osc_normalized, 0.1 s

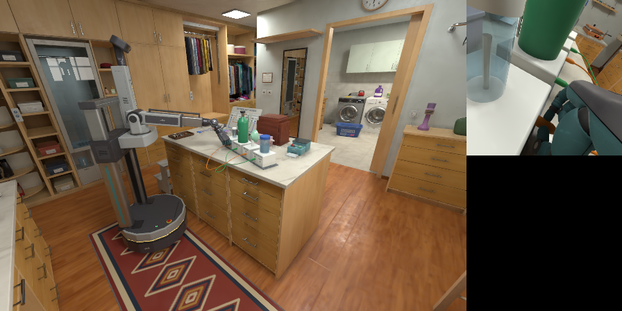R 774 -59 915, 23 12 -96, 44 -90 -1, 0, tips 17 37 104, 19 58 103, 7 33 70, -8 29 64, -17 31 56. Base. Camera 686 -1610 1475, 7 92 -39, 100 -9 -3

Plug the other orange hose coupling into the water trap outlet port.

[0.004, 0.001, 0.003, 0.000, 0.000, 0.000, 1.00, 0.000, 0.000, 0.000, 0.000, 0.000, 0.000, 0.000, 0.000, 0.000, 0.000, 0.000, 0.000, 0.000, 0.000, 0.000, 0.000, 0.000, 0.000]
